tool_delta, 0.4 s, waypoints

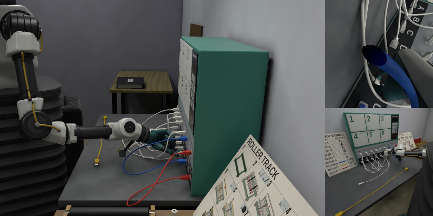R 66 516 1136, 85 42 -32, 29 13 95, 1, tips 16 35 125, 16 59 126, 7 44 67, -10 42 59, -22 41 53. Base. Camera 1386, 1 28 96, 100 -2 0

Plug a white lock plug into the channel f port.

R498500503500500499499t499513496i502487496m500500497r500501498l500501498 B500500500
